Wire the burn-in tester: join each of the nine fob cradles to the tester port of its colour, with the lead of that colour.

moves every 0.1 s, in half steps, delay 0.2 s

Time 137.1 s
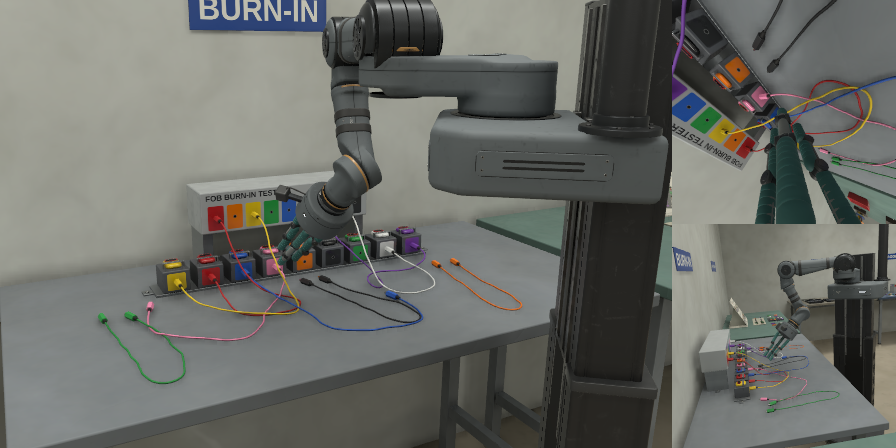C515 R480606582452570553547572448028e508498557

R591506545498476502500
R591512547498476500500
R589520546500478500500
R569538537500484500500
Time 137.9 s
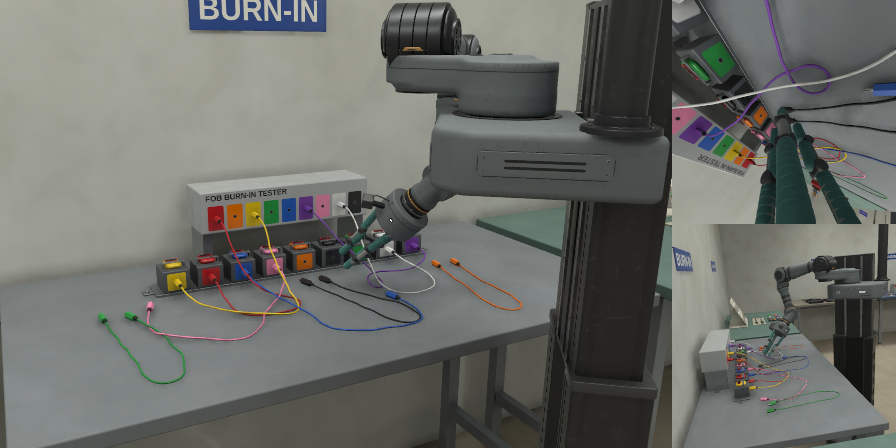C515 R512615599438569538559572464028e560505579

R500506500
hold
hold
R484504499500510500496
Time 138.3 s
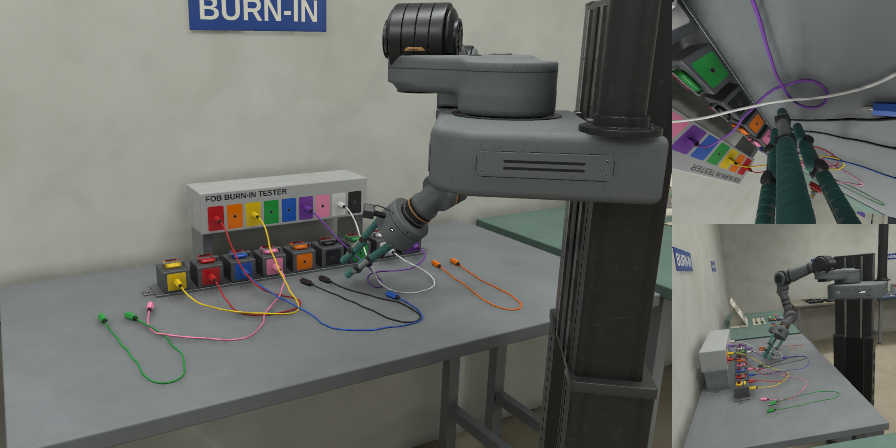C515 R512619599438569537559572464028e560510579

R467508496500520500500
R458510491500526500500
R460512493500532498500
R467518499500530498500
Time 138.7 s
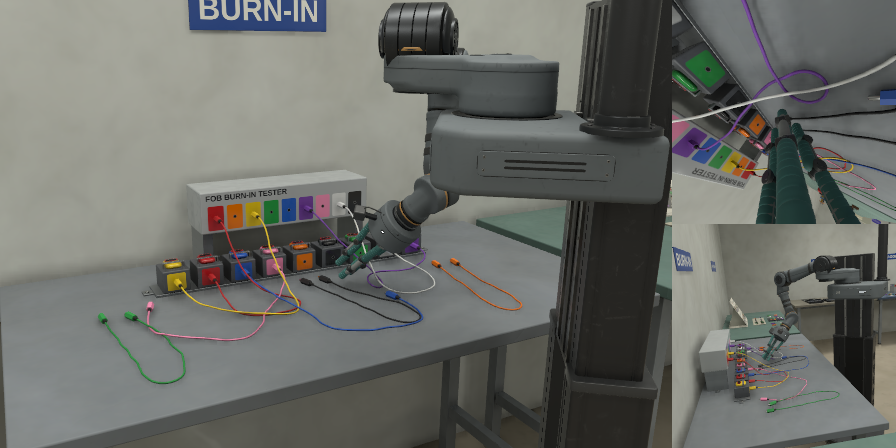C515 R508620598442570543555572458024e555511578

R473522507502524500493
R484518511502514500500
R493514505
R499510504
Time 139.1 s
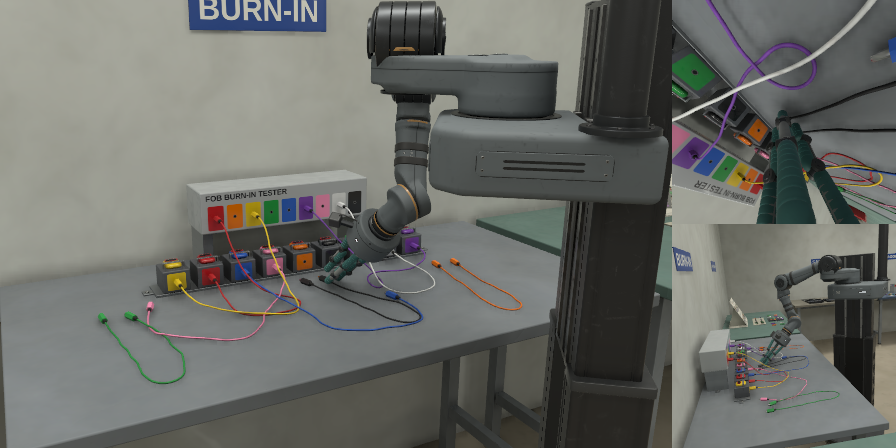C515 R501624599452570553547572448018e540515573

R500508502500500500483
R500510502
R498512500
hold
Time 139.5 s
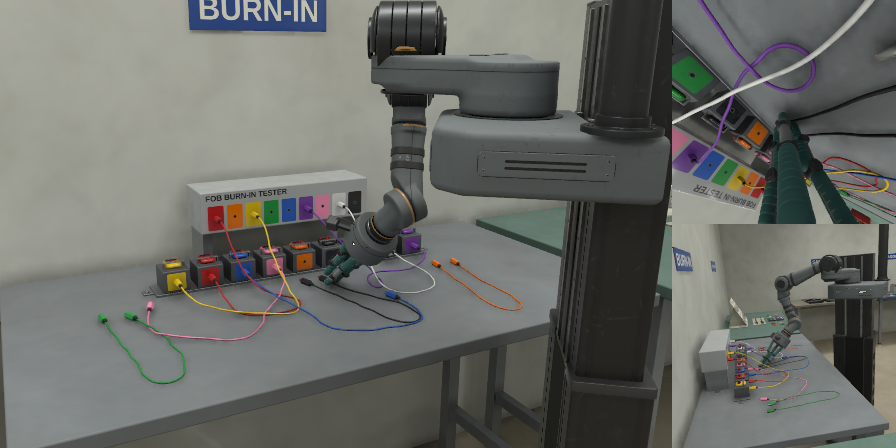C515 R501626600452569554546572448011e537517572

hold
hold
hold
hold
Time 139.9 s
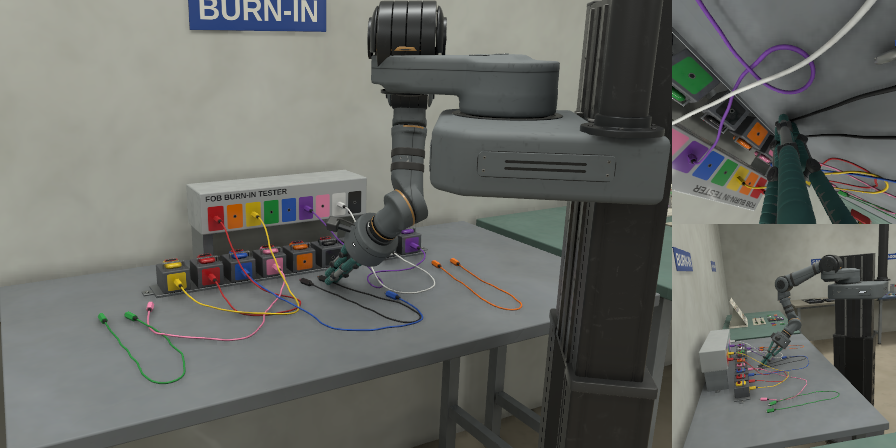C515 R501626600452569554546572449008e537517572

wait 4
R500492502
R505474507498506498500
R518458519500528500500
R529456526500548500500
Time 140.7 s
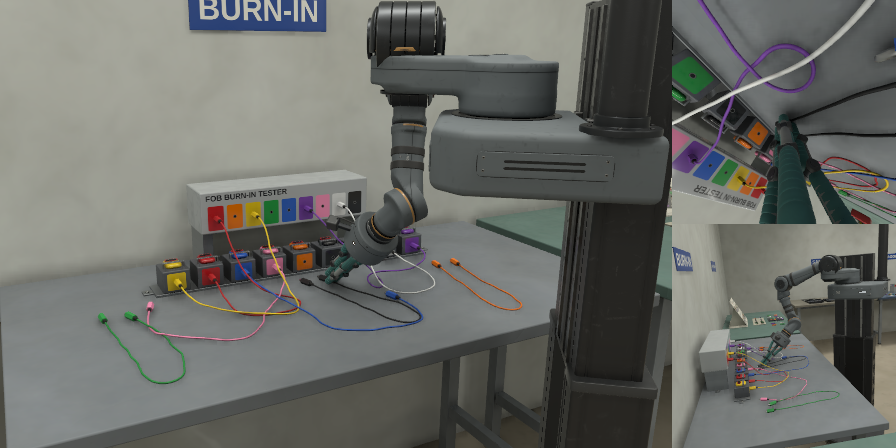C515 R501625600453570554546572448008e538517572

R535474537502548500500
R534494545502538500500
R522510545500522500500
R506514535
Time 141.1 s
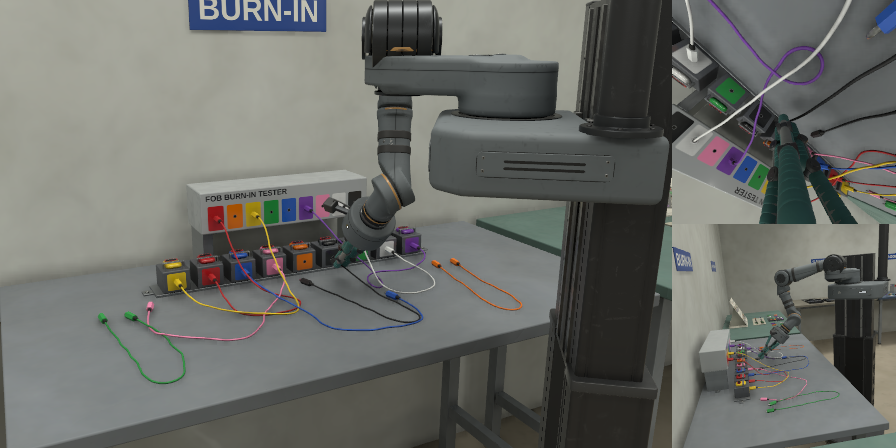C515 R507618606470570565529572437008e530509569

R497510519
hold
hold
hold
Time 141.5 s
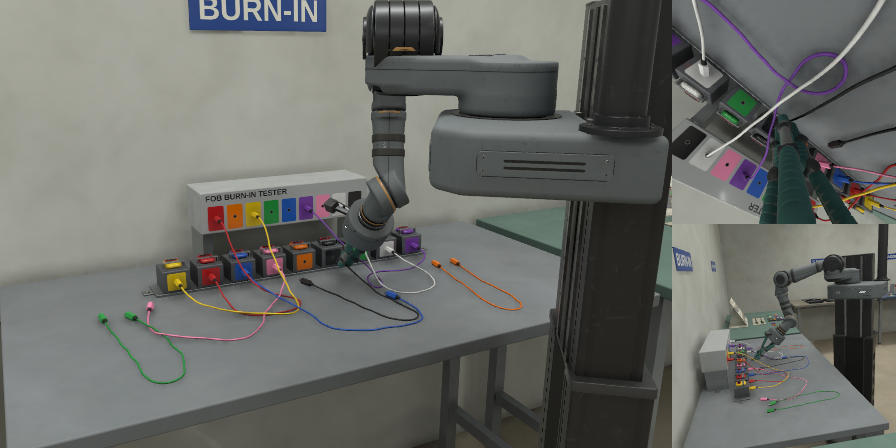C515 R509620612475570567525572435008e527510569

hold
hold
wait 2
R497500505
R494498511
